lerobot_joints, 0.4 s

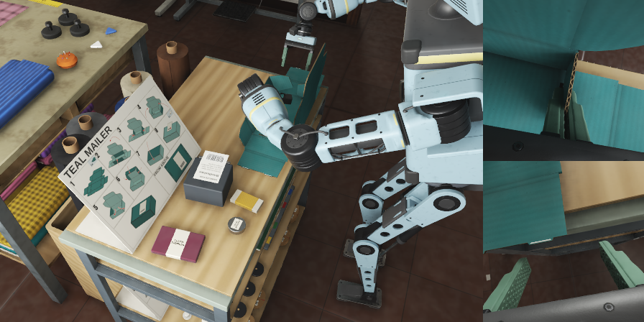R joints 72 62 -75 86 106 -61 -74, 473 -342 846, 4 50 -87, 100 -8 0, 85. L joints 79 14 -77 70 89 -103 -130, 427 70 864, -51 -2 -86, 9 99 -8, 2. Torso joints 480. Base. Camera 256 1083 1895, 20 -63 -75, -96 -29 0
{"right_j1.pos": 71.5, "right_j2.pos": 62.4, "right_j3.pos": -75.1, "right_j4.pos": 85.6, "right_j5.pos": 105.6, "right_j6.pos": -61.3, "right_j7.pos": -74.0, "right_grip.pos": 78, "left_j1.pos": 79.1, "left_j2.pos": 14.2, "left_j3.pos": -76.9, "left_j4.pos": 70.1, "left_j5.pos": 89.0, "left_j6.pos": -103.2, "left_j7.pos": -130.4, "left_grip.pos": 2, "t1.pos": 479.6, "forward.pos": 0.0, "left.pos": 0.0, "turn_left.pos": 0.0}

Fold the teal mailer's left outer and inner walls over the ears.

{"right_j1.pos": 72.9, "right_j2.pos": 60.8, "right_j3.pos": -77.6, "right_j4.pos": 88.0, "right_j5.pos": 103.7, "right_j6.pos": -58.8, "right_j7.pos": -69.4, "right_grip.pos": 78, "left_j1.pos": 78.9, "left_j2.pos": 14.4, "left_j3.pos": -76.8, "left_j4.pos": 70.3, "left_j5.pos": 89.0, "left_j6.pos": -102.7, "left_j7.pos": -131.0, "left_grip.pos": 0, "t1.pos": 479.5, "forward.pos": 0.0, "left.pos": 0.2, "turn_left.pos": 0.0}
